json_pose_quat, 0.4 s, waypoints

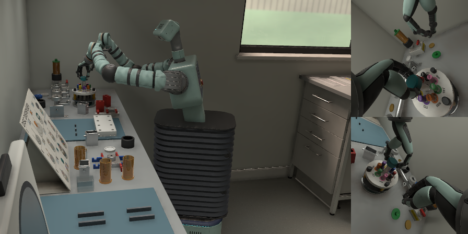R 646 -204 189, 0 0 -100, 77 64 0, 0, tips 14 34 104, 18 45 105, 4 44 104. L 648 -68 167, 0 0 -100, -91 42 0, 32, tips 13 -16 104, 20 -60 105, 5 -61 105. Base. Camera -25 2100 713, 5 -95 -32, -99 -8 6
{"right": {"position": [0.646, -0.204, 0.189], "rotation": [0.001, -0.423, -0.906, 0.000], "gripper": 0.000, "thumb": [0.014, 0.034, 0.104], "index": [0.018, 0.045, 0.105], "middle": [0.004, 0.044, 0.104]}, "left": {"position": [0.648, -0.068, 0.167], "rotation": [0.000, 0.537, -0.843, 0.000], "gripper": 0.032, "thumb": [0.013, -0.016, 0.104], "index": [0.020, -0.060, 0.105], "middle": [0.005, -0.061, 0.105]}, "base": [0.000, 0.000, 0.000]}

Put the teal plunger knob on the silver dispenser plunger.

{"right": {"thumb": [0.014, 0.035, 0.104], "index": [0.018, 0.044, 0.104], "middle": [0.003, 0.044, 0.105]}, "left": {"position": [0.649, -0.068, 0.154], "gripper": 0.017, "thumb": [0.014, -0.028, 0.102], "index": [0.019, -0.056, 0.104], "middle": [0.005, -0.055, 0.104]}}
